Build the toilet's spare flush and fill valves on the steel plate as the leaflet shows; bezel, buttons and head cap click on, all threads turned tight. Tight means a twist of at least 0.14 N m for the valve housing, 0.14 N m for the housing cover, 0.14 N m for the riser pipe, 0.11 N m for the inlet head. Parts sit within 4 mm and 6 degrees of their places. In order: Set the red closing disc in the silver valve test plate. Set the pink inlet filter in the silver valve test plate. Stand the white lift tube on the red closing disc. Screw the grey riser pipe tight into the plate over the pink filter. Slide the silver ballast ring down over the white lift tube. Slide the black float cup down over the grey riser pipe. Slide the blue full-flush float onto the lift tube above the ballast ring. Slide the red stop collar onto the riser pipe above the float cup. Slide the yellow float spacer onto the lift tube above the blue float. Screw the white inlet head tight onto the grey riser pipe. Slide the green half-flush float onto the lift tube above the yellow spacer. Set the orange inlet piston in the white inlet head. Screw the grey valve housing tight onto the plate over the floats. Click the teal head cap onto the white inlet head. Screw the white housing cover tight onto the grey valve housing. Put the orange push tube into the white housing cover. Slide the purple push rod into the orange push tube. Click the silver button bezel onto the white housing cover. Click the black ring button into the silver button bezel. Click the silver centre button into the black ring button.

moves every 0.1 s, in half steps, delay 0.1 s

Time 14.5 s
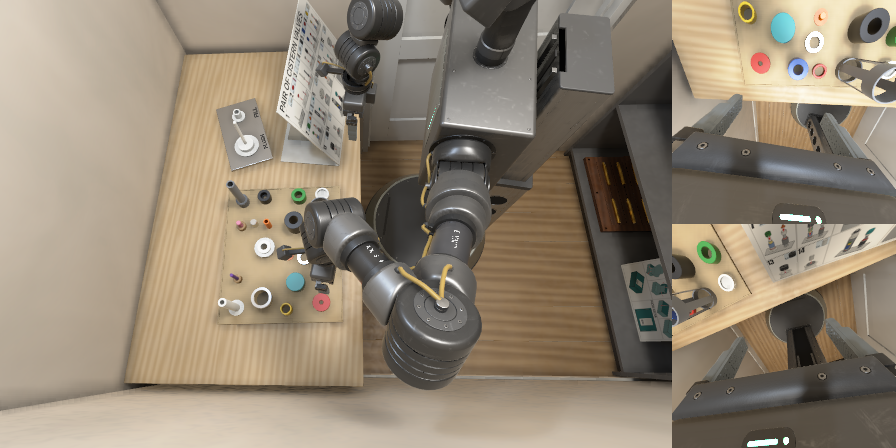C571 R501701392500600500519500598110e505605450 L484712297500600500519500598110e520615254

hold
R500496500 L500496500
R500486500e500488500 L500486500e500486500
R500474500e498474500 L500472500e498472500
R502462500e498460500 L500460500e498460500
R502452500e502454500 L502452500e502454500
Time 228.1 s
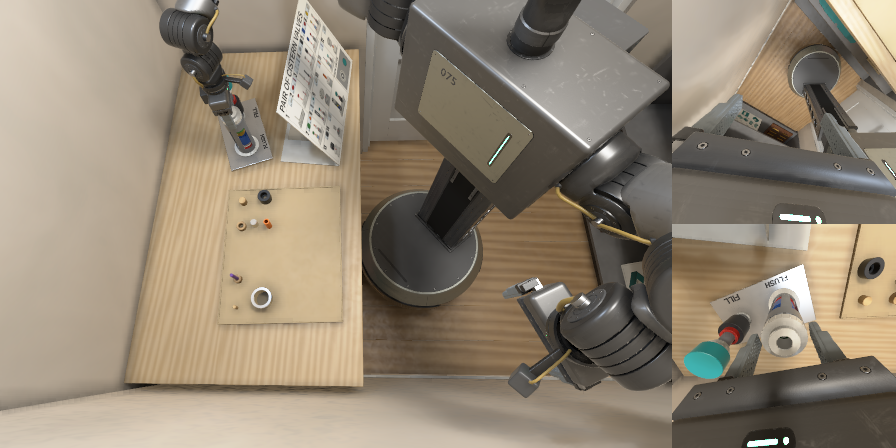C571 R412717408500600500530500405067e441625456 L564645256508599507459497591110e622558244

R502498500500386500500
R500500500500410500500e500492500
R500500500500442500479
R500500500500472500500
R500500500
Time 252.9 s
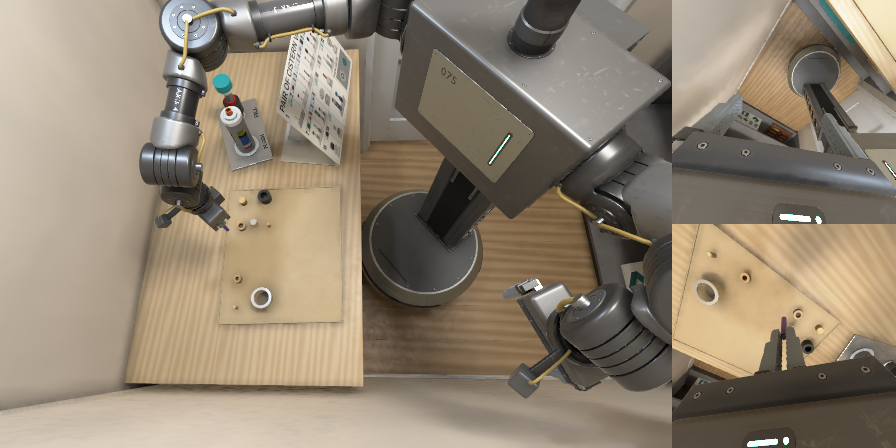C571 R414712329499600499425500566008e430620381 L564645256508599507459497591110e621558244

R498462608
R498464608
R498466608
R498466608
R498468608e517470598
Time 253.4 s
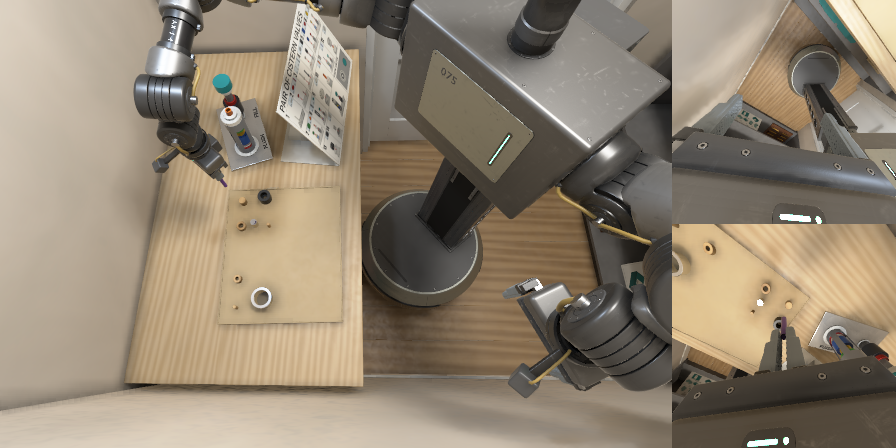C571 R413702357500600499425500566008e428613410 L564645256508599507459497591110e621558244

R498470610e523470598
R498470608e527484598
R498474608e531496600
R498476608
R498480608
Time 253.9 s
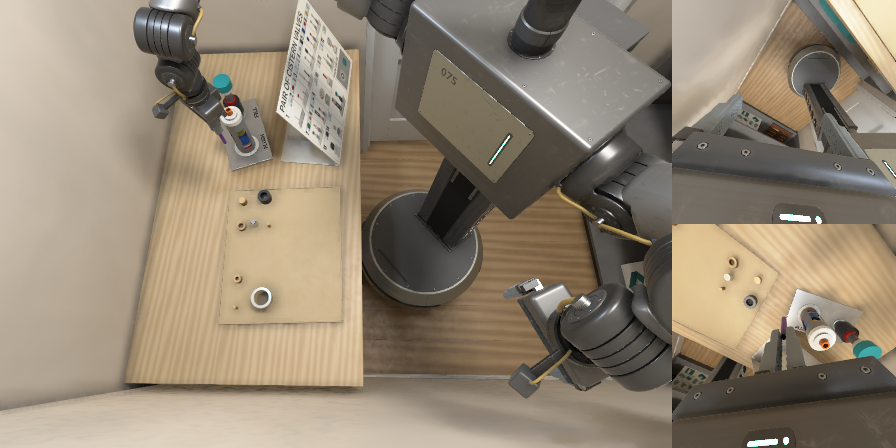C571 R412694385500600499425500566008e434608437 L564645256508599507459497591110e622558244

R499486602
R499492590
R499502562e523510542
R497508536
R498506514
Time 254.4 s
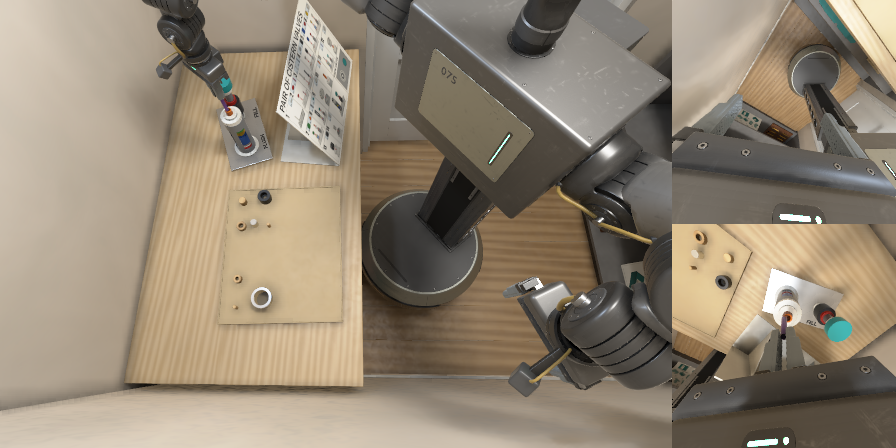C571 R412692407500600499425501566008e443613457 L564645257508599507459497591110e621558244

R500504504
hold
hold
hold
R500502500
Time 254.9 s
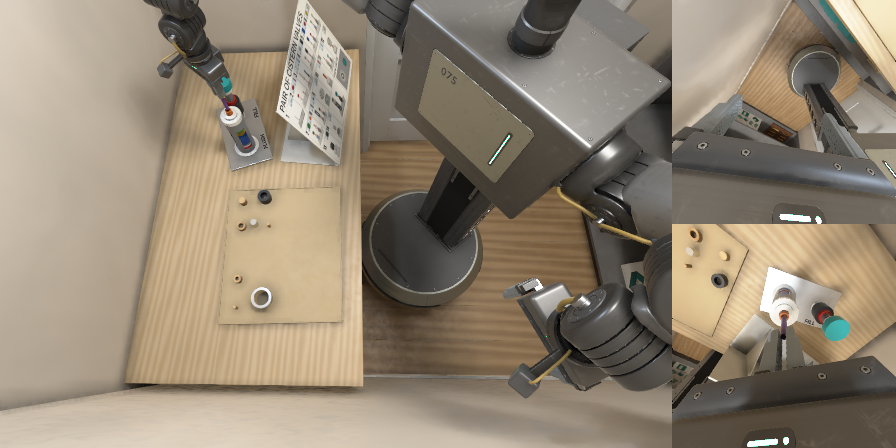C571 R412693408500600500425500566008e443613458 L564645256508599507459497591110e621558244

R498508500
R498516500
R500526500
R500548500
R500564500
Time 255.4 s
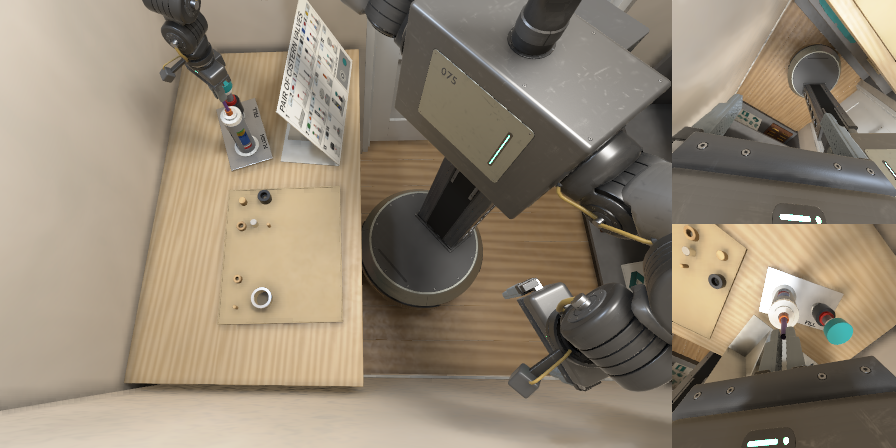C571 R412697408500600500425500566008e443614458 L564645256508599507459497591110e621558244

R500558500
R500540500500500500514
R500520500
hold
hold
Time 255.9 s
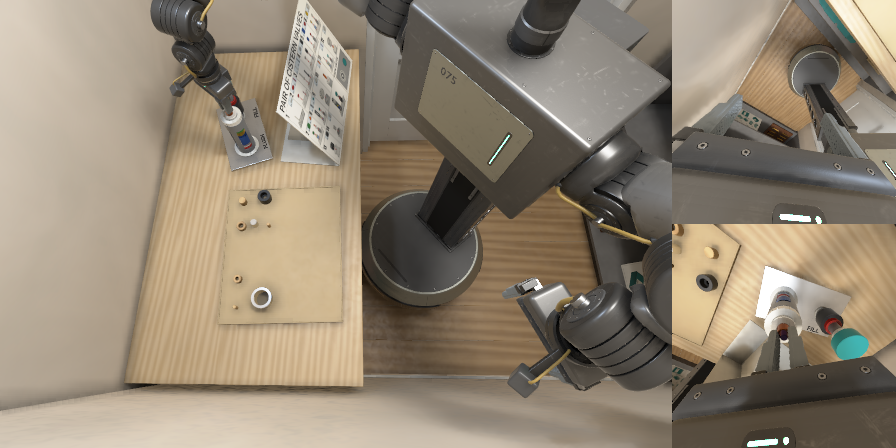C571 R412708408501600500425500566020e441618456 L564645256508599507459497591110e621558244

hold
hold
R500484498
R502468490
R509464464
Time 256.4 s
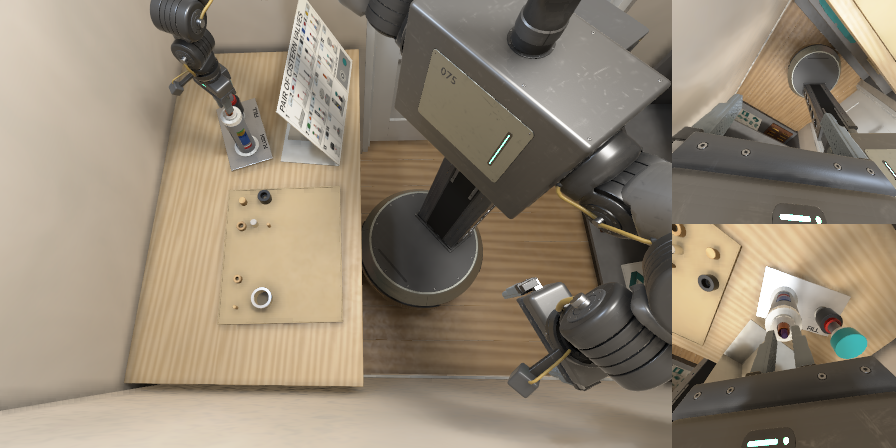C571 R412706408500600500425500566022e441618456 L564645256508599507459497591110e621558244

R513472432500500500540e477470452
R517492406500500500540e467466430
R520508390500500500540
R520520386500500500535
R520526386
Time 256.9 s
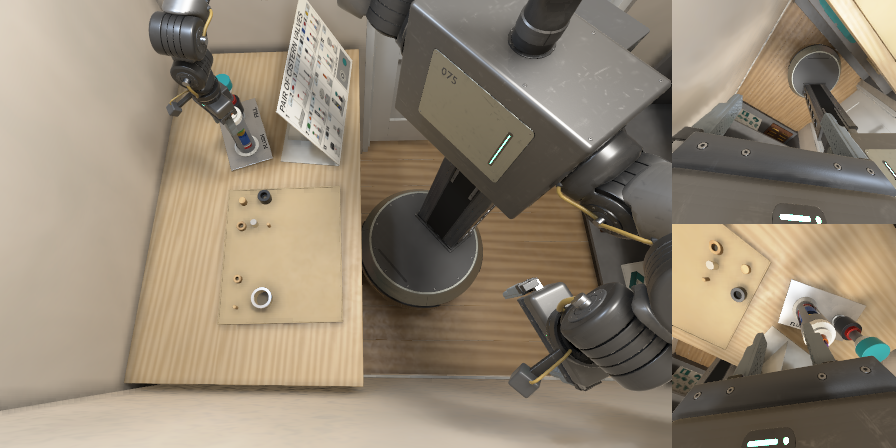C571 R416703387500600500425500566059e435612443 L564645256508599507459497591110e621558244

R522532390
R522534390
R522534390e482514392
R520536392e490514390
R520538388e496520388
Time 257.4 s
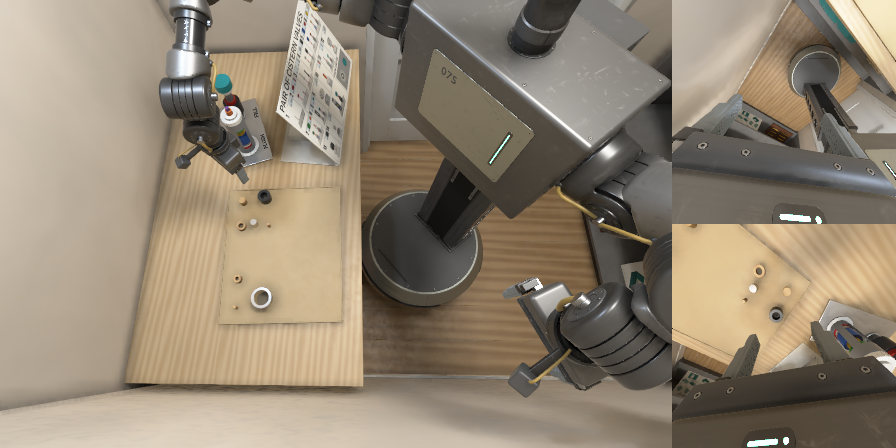C571 R421712358500600500425500566072e428614414 L564645256508599507459497591110e621558244

R520538392e502526392
R520538392e508532394
R520542394e516534392
R520542392
R520542394
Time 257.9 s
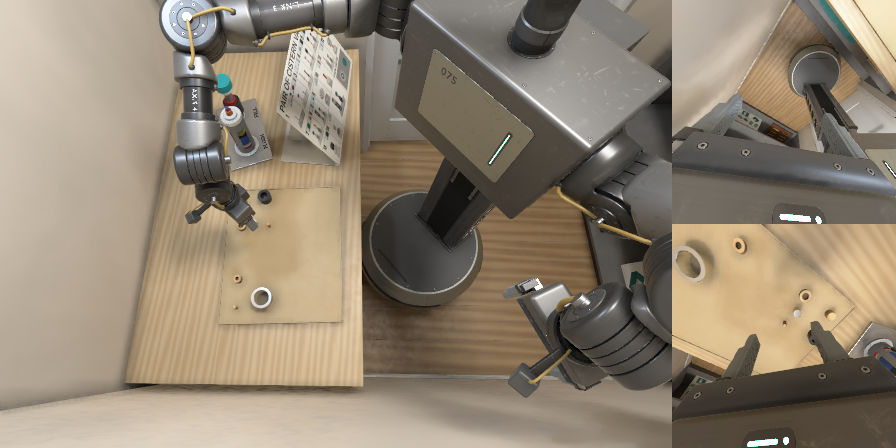C571 R426722329500600500425500566072e429621384 L564645256508599507459497591110e621558244

R520544392
R520544394
R519544396
R517546396e570548395
R515546402e579550397
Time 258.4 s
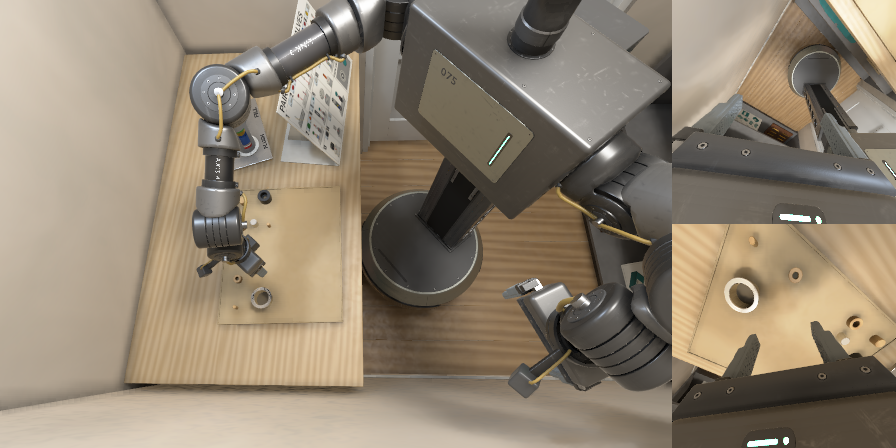C571 R431734301501600500425500566072e440633357 L564645256508599507459497591110e621558244

R513540412e587556407
R509532438e575556433
R505520464e557544457
R500510486e528520480
hold
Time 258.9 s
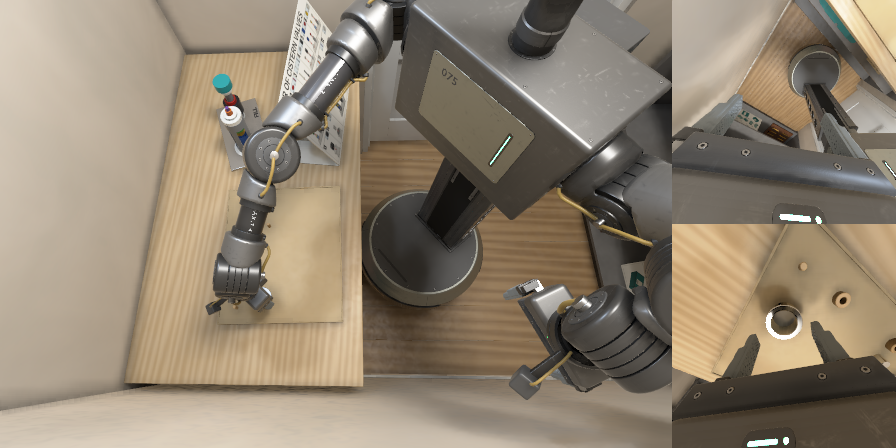C571 R435742284500600500425500566072e460646335 L564645256508599507459497591110e621558244

hold
hold
hold
R496512500
R492524502
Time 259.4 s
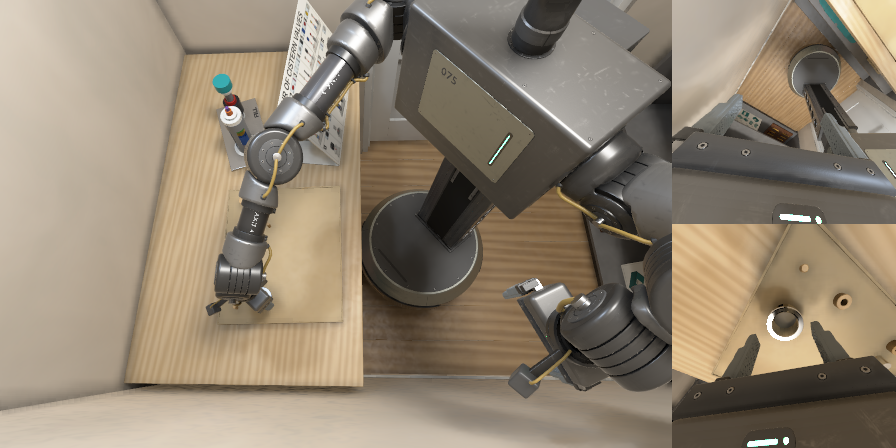C571 R434743284500600500425500566072e461647335 L564645256508599507459497591110e621558244

R496538502
R498540500
R500536500
R500522498
hold
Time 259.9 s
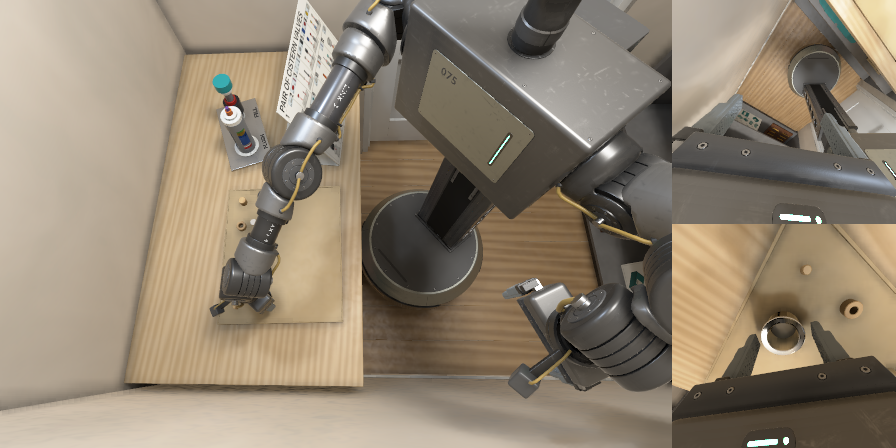C571 R433752284500600500425500566072e468656332 L564645256508599507459497591110e621558244

hold
R498500500
R498500500500500500474
hold
R500500500
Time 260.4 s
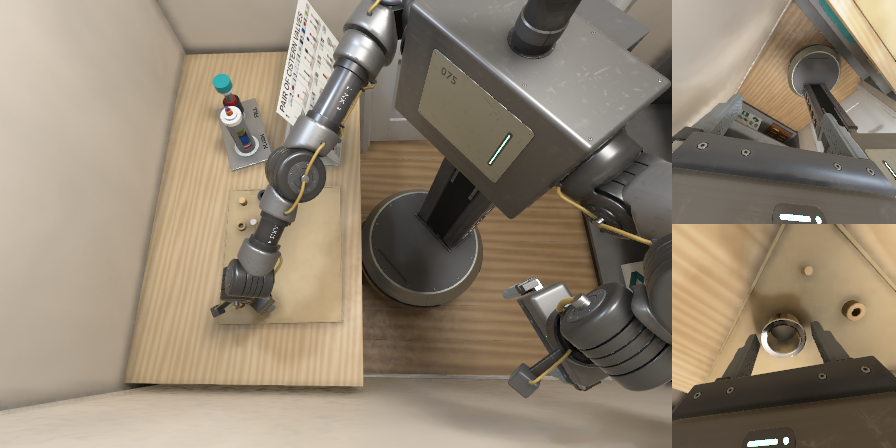C571 R433752284500600500425500566071e470658331 L564645256508599507459497591110e621558244

hold
hold
hold
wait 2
R498492506
R498482514
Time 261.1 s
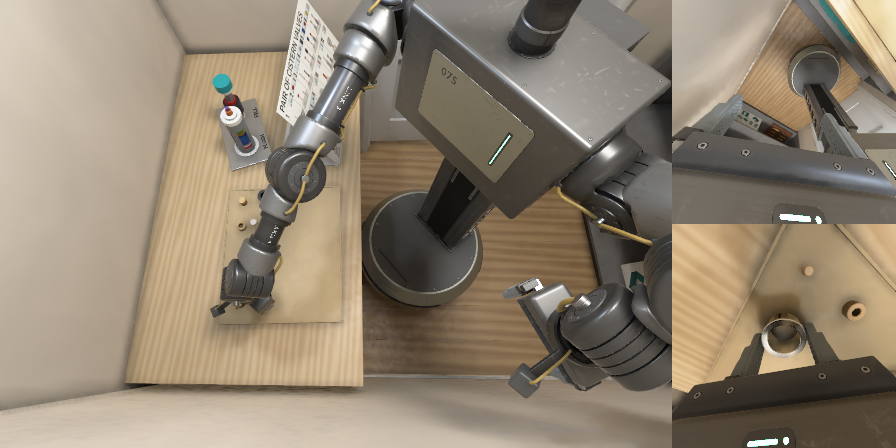C571 R434752284500600500425500566057e470658331 L564645256508599507459497591110e621558244

R496470532
R493464550
R487454566
R485448582
R485446592
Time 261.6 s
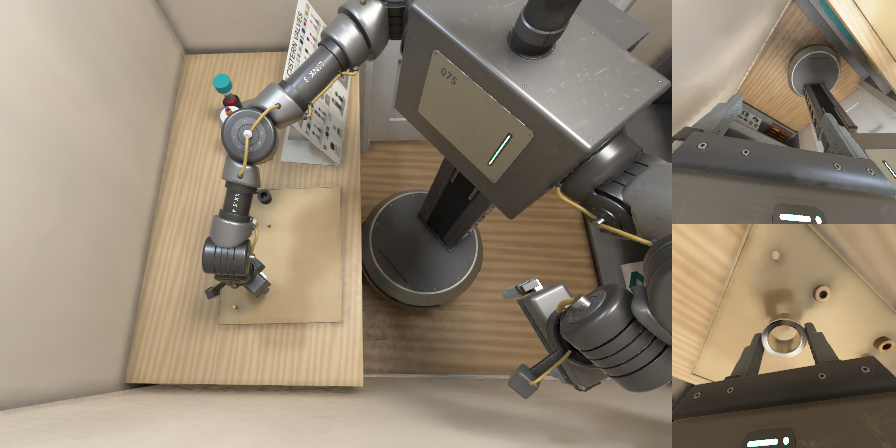C571 R431744296499600500425500566057e450647345 L564645256508599507459497591110e621558244

R485446598
R485450598
R485450600
R485452602
R483452602e469458600
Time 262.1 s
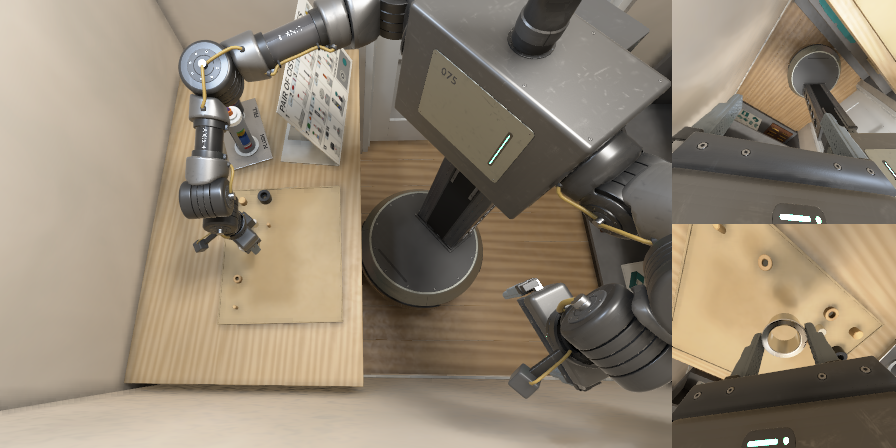C571 R427730320499600499425500566057e432637373 L564645256508599507459497591110e621558244

R485452602e475454598
R487454602e483454598
R485454602e491446594
R485454602e497448596
R485456602e503462598
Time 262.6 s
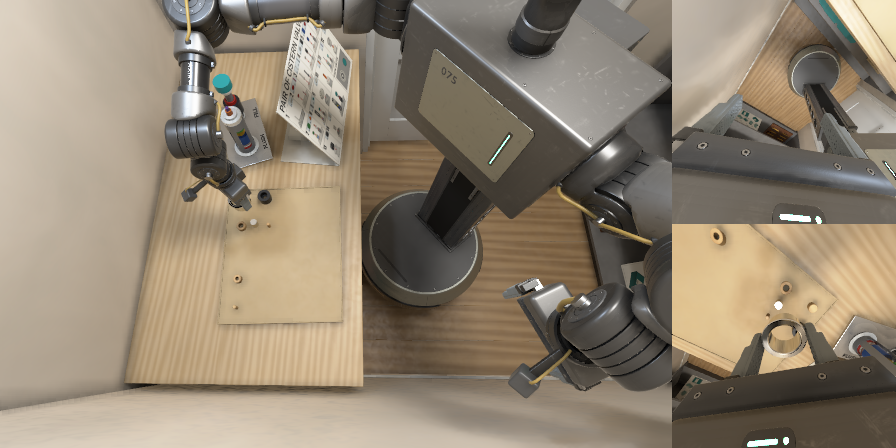C571 R422717346499600499425500566057e426625400 L564645256508599507459497591110e621558244

R485458602e509470600
R483458602
R483456602e521466596
R483460602e525472590
R483460602e531480596
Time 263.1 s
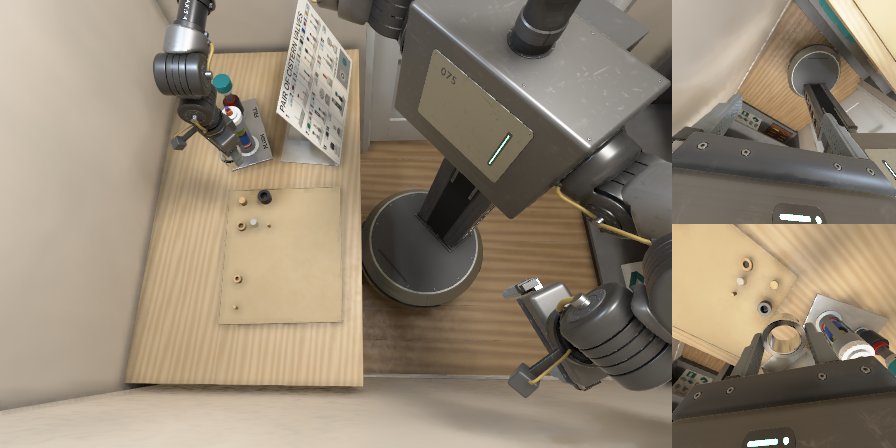C571 R418706373500600499425500566057e429616426 L564645256508599507459497591110e621558244

R483464604
R483468604
R483476602
R483486596
R487500574
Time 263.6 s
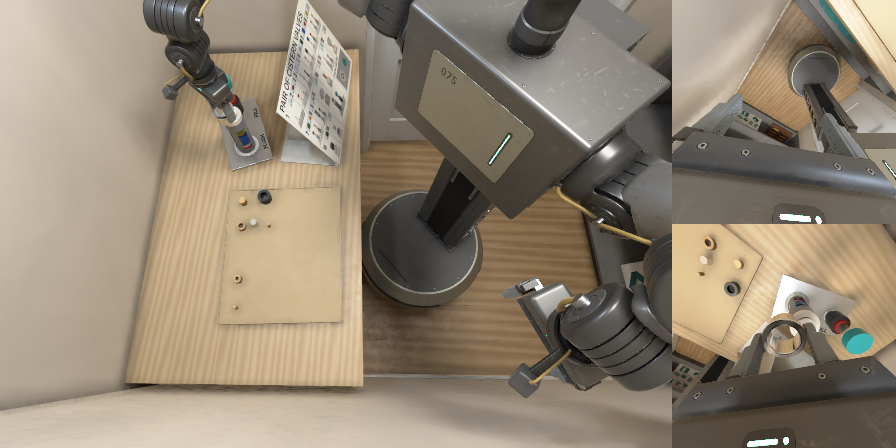C571 R414698400500600499425501566057e438615451 L564645256508599507459497591110e621558244

R491512544
R496516520
R498510506
hold
hold
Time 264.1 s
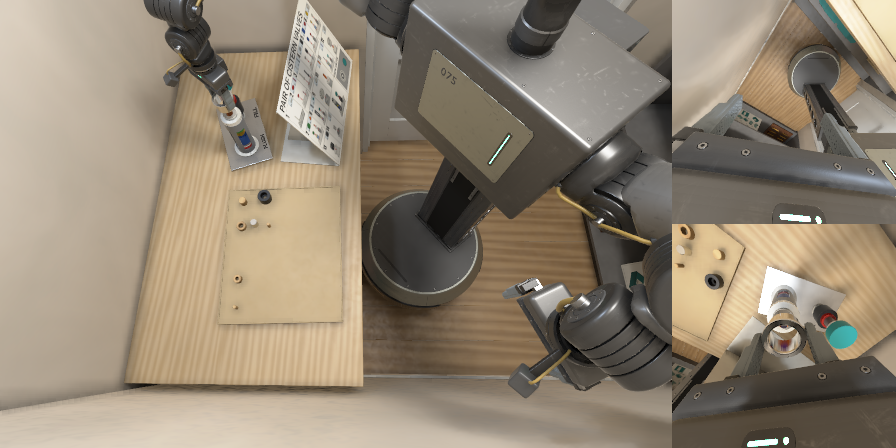C571 R412700408500600500425500566057e442619458 L564645256508599507459497591110e621558244

hold
R500504498
R500510496
R500516496
R500522498
R500528500
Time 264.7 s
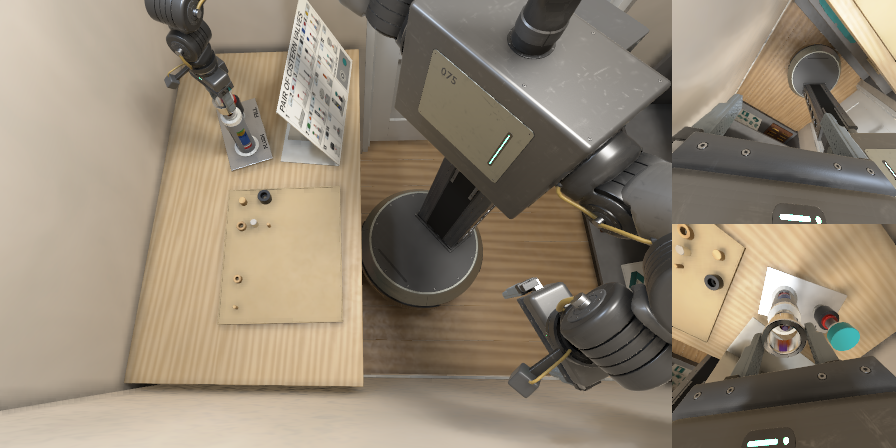C571 R412702408500600500425500566057e442619458 L564645256508599507459497591110e621558244

R500532500
R500528500e498500498
R500522500
R500514500
R502512500
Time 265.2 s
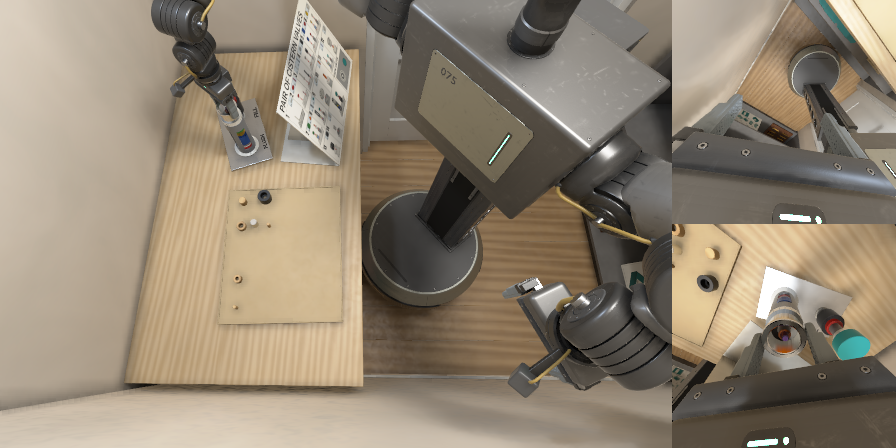C571 R412709408500600500425500566057e441620456 L564645256508599507459497591110e621558244

R500514500
R500516500
hold
hold
R500510500
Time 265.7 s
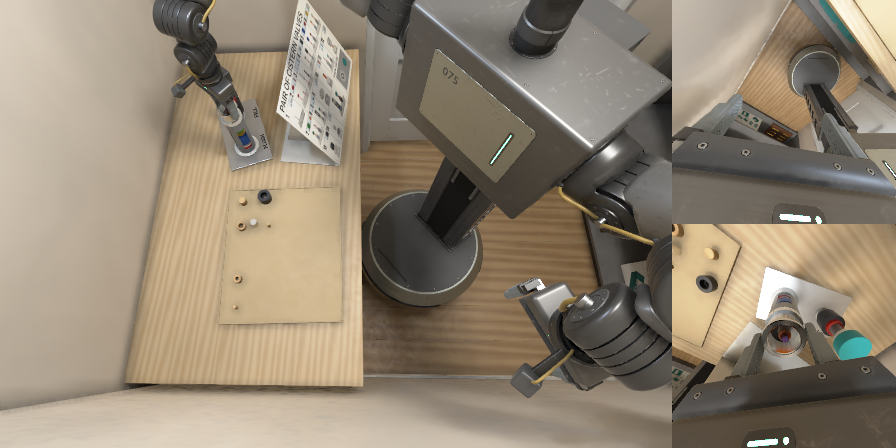C571 R412709408500600500425500566057e441621456 L564645256508599507459497591110e621558244

R502506500
R502500500
R502496500
hold
hold
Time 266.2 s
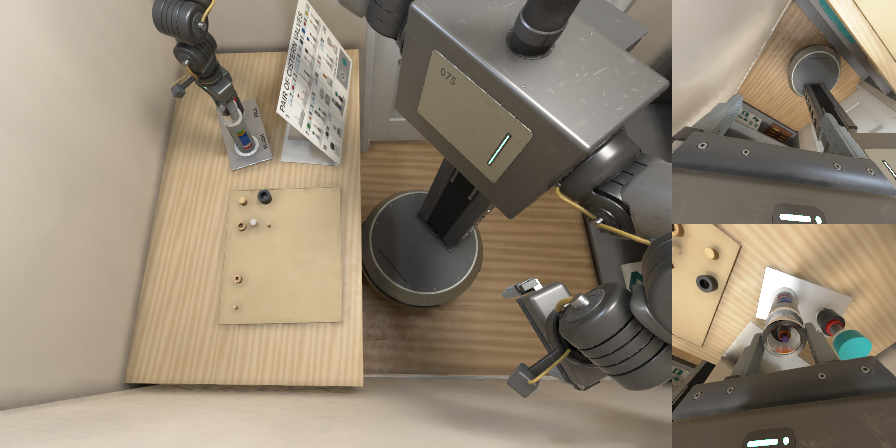C571 R412709408500600500425500566057e441621457 L564645256508599507459497591110e622558244

hold
R500494498500498500513
hold
hold
hold
R502500500
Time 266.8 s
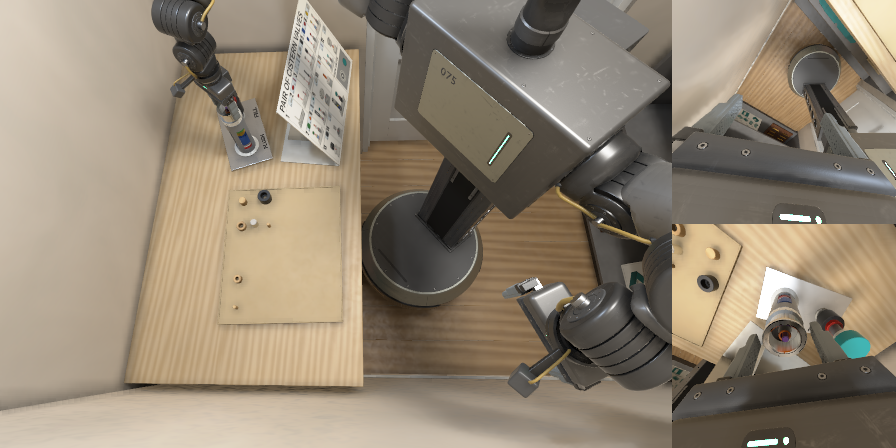C571 R412709407500600500425500566070e441620457 L564645256508599507459497591110e622558244

hold
R500494502
R500476502
R506464490
R514460470
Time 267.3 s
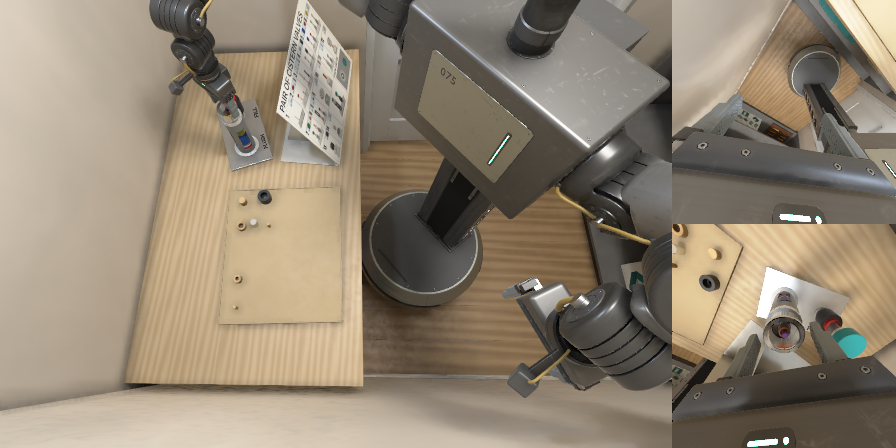C571 R412705408500600500425500566070e442620457 L564645256508599507459497591110e621558244

R523468444500500500483
R531486418
R537510405e465480427
R539528403
R537542407
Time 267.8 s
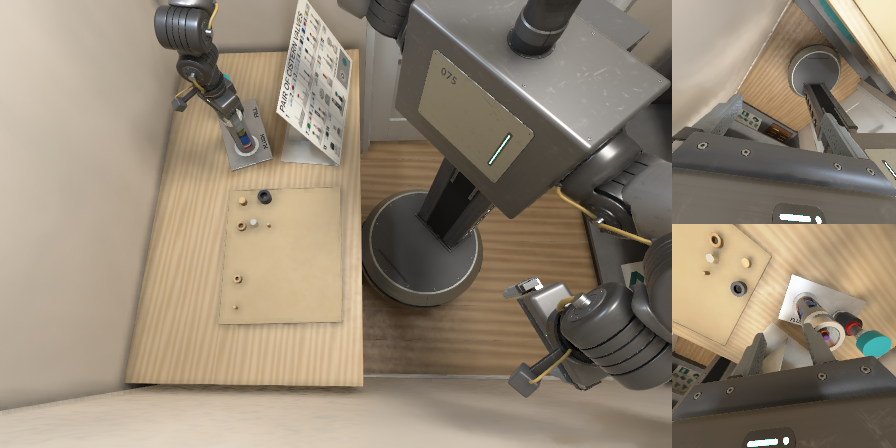C571 R419702389500600500425500566053e436615447 L564645256508599507459497591110e621558244

R535552412500500500500
R533564420
R529576430
R523586440e481540428
R519594452
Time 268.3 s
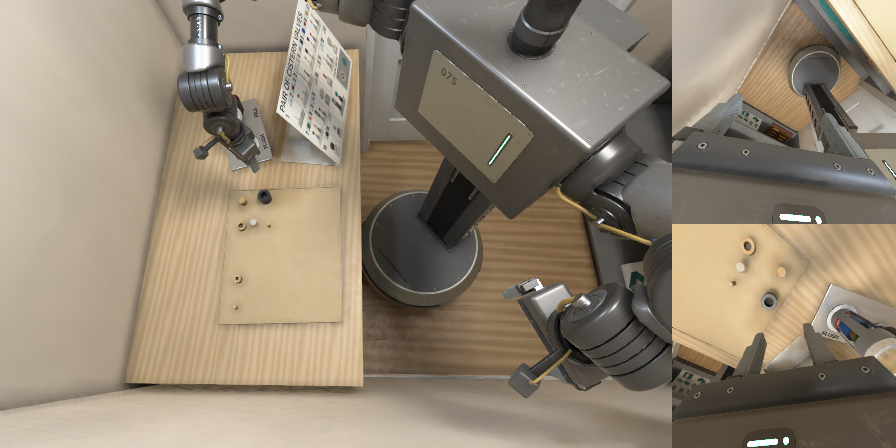C571 R428719368500600501425499566053e428620424 L564645256508599507459497591110e621558244

R512594466
R508592480
R502574490
R500552496
R500528498
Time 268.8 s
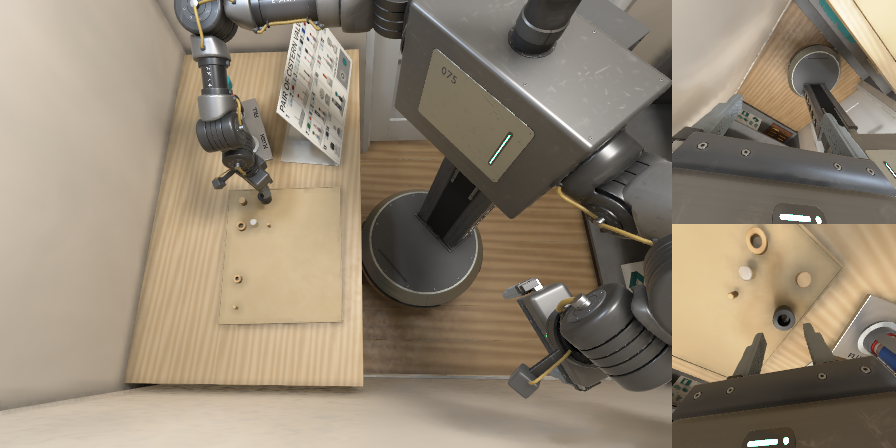C571 R430741361500600500425500566053e426634410 L564645256508599507459497591110e621558243

hold
hold
R500500502
hold
hold
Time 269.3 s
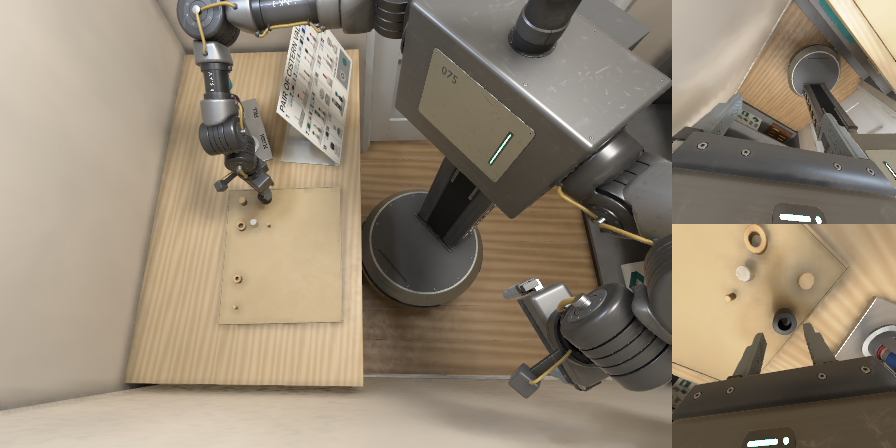C571 R431743361500600500425500566053e427637410 L564645256508599507459497591110e621558243

hold
R498510500
R498524502
R498536502e500516488
R498540500
R500532498
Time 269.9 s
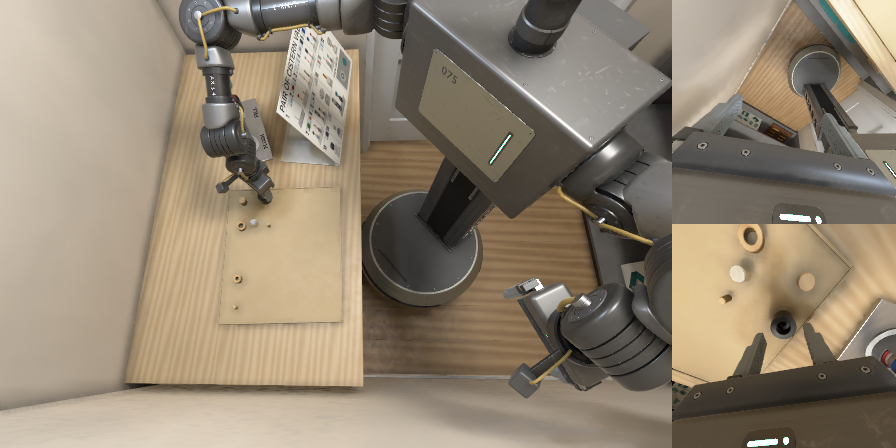C571 R430748362500600500425500566053e427639409 L564645256508599507459497591110e621558244

R500522500
R500510500
hold
hold
R500500500500500500474
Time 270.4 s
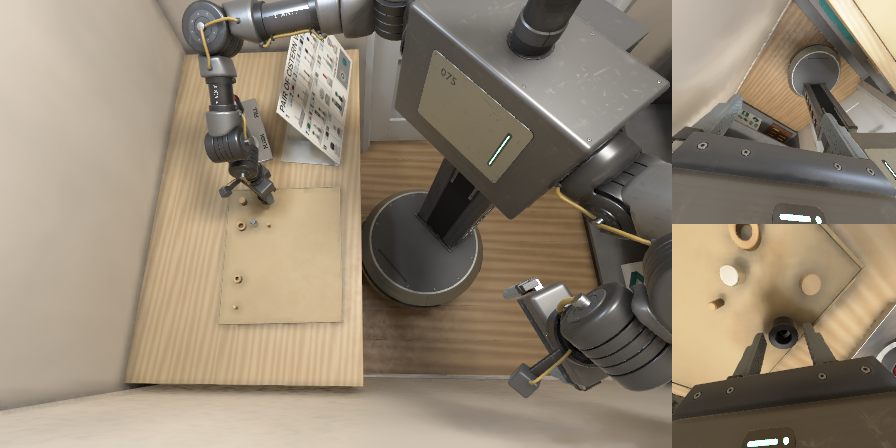C571 R430753361500600500425500566053e427642407 L564645256508599507459497591110e622558244

hold
hold
hold
hold
hold
R500482502
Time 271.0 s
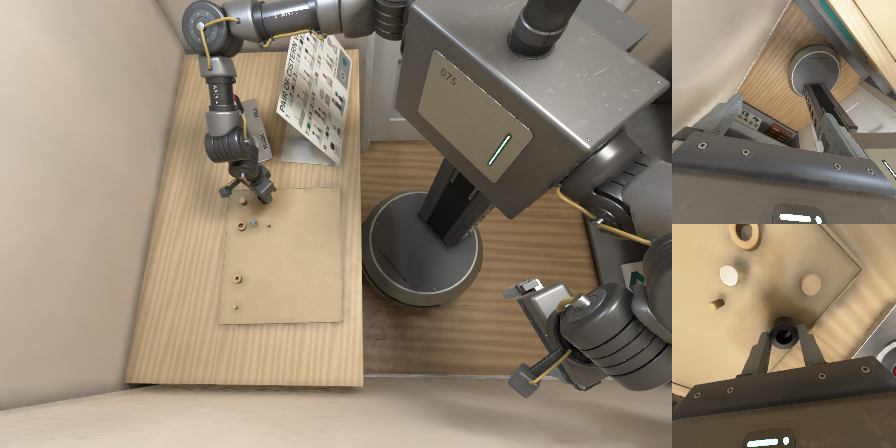C571 R430753361500600500425500566038e427642407 L564645256508599507459497591110e622558244

R500458502
R498428504
R498404510
R494392524e499426544
R487394536
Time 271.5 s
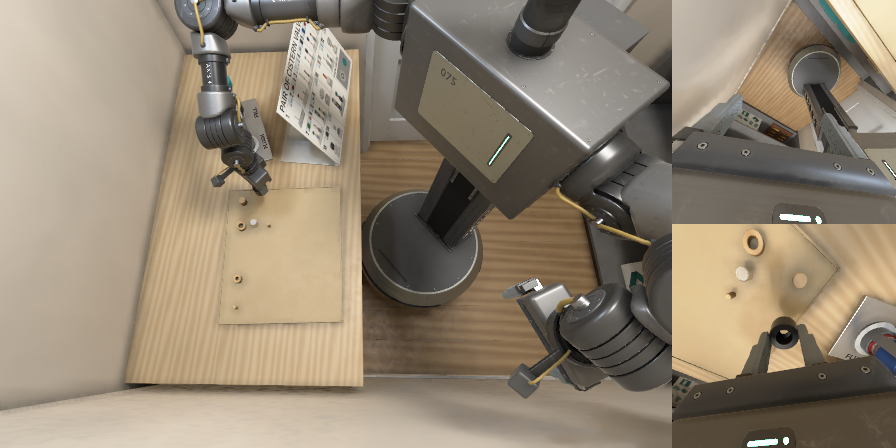C571 R430736363499600500425500566038e426634412 L564645256508599507459497591110e622558244

R481400550
R477408560
R475412568
R473418574
R471424580
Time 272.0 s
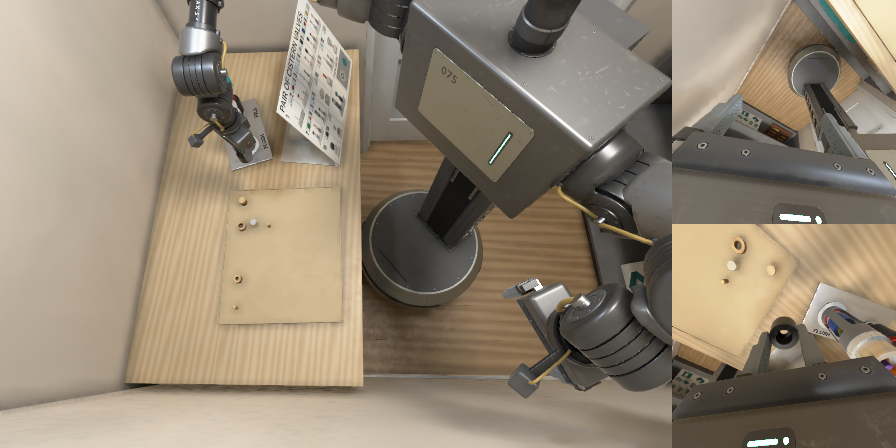C571 R424711377499600500425500566038e430619431 L564645256508599507459497591110e621557243

R469430584e535478579
R467442590e539484579
R465454594e539490571
R467478586e533496558
R473502572
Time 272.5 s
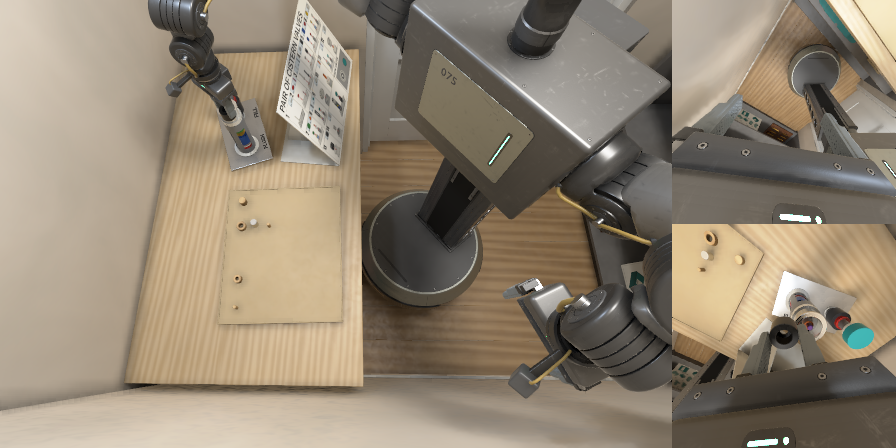C571 R416696400500600499425500566038e440614452 L564645256508599507459497591110e622558244

R481520544
R492524520
R498516504
R500506500
hold
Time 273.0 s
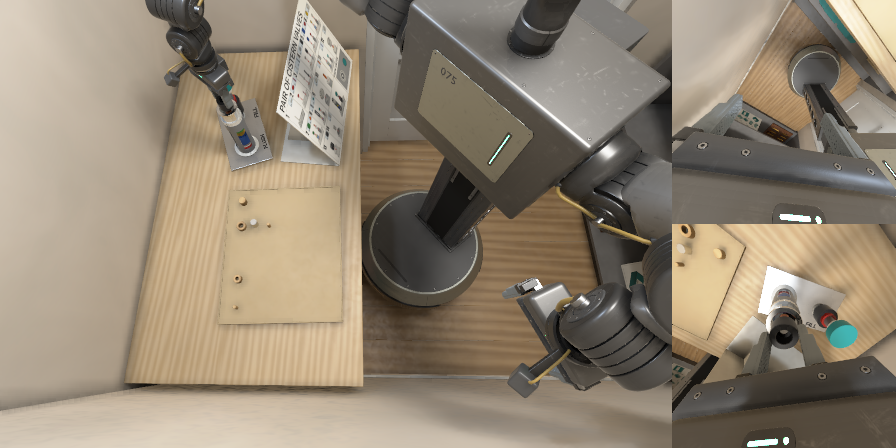C571 R412700408500600500425500566038e443616458 L564645256508599507459497591110e621558244

hold
hold
R496504500
R494506498
R496512498
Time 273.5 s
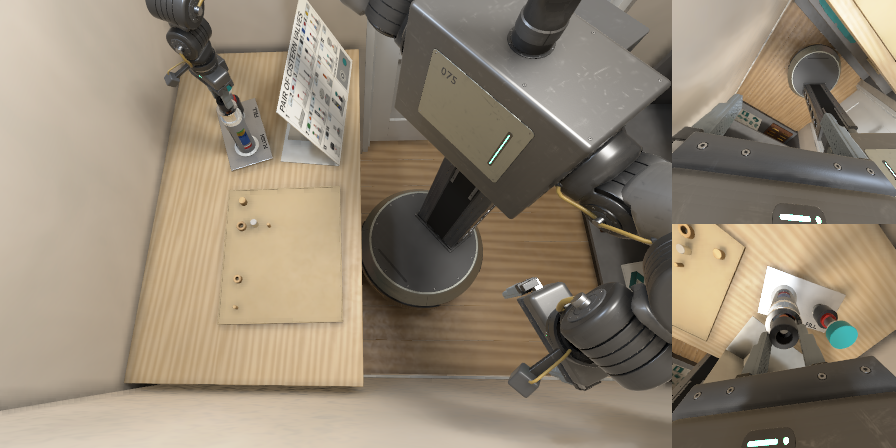C571 R412700408500600500425500566038e443616458 L564645256508599507459497591110e621558244

R500518500
R502522500
R500524500
R500520500
R500514500
